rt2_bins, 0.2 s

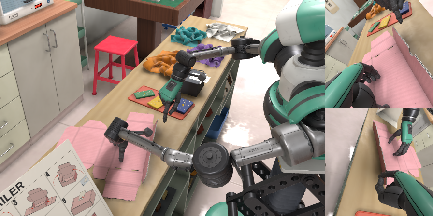R 429 -193 70, -14 -17 -97, 64 73 -22, 0, tips 33 78 95, 29 110 122, 5 40 64, -10 38 59, -22 37 55. L 602 22 17, 2 0 -100, -18 98 -1, 65, tips 13 -8 124, 20 -87 125, 4 -88 125, -12 -90 122, -27 -92 108. Base. Camera 410 885 873, 5 -80 -59, -99 -10 5

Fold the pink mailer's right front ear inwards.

0 136 122 114 126 130 143 255 128 128 128 128 128 128 128 128 128 128 128 128 128 128 128 128 128 128 128 128 128 72 128 128 128 128 128 128 128 128 128 128 128 128 128 128 128 128 128 128
